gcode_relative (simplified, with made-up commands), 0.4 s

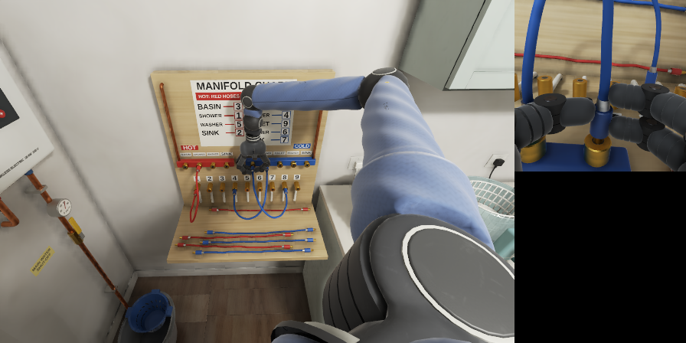R 714 -715 306, 5 -4 -100, 71 70 1, 10, tips 0 -16 157, 15 15 160, -15 18 159. Base. Head -48 37. Camera 114 -76 968, 53 -59 -60, -74 -67 0

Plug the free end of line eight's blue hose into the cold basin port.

G91 G1 X5.2 Y-5.6 Z0.2 A0.0 B0.0 C0.0 S0.0
